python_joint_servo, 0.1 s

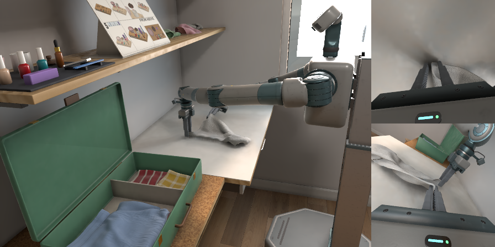R joints 59 38 -69 65 -37 59 -115, 719 -124 72, 8 95 -30, 92 4 38, 3. L joints 82 1 -94 38 89 -81 -139, 785 42 19, 0 0 -100, 6 -100 0, 31. Torso joints 684. Base. Camera -30 1424 738, 48 -79 -38, -87 -49 -7
right.servo_j([1.022, 0.661, -1.204, 1.138, -0.652, 1.027, -2.001])
right.gripper.move(0.003)
left.servo_j([1.430, 0.025, -1.647, 0.664, 1.545, -1.406, -2.432])
left.gripper.move(0.031)
torso.move(0.684)
base.move(0.000, 0.000, 0.000)

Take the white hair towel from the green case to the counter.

right.servo_j([1.022, 0.661, -1.203, 1.138, -0.653, 1.028, -2.004])
right.gripper.move(0.000)
left.servo_j([1.429, 0.024, -1.647, 0.661, 1.545, -1.406, -2.435])
